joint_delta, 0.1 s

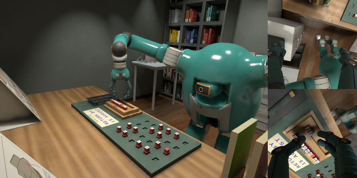R joints 124 110 -95 127 -74 84 84, 375 -362 82, -7 2 -100, -73 68 6, 27, tips 0 -25 146, 12 20 147, -12 19 146. L joints 150 97 -72 118 -46 115 -25, 329 277 322, 0 -1 -100, -1 -100 1, 126, tips 0 75 145, 12 -74 147, -12 -74 147. Torso joints 366. Base. Camera 1002 219 376, -75 -60 -29, -63 77 4

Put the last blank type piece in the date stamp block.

R510450521490517511544497t500504500i500500500m500500500 L499500500499499500499500
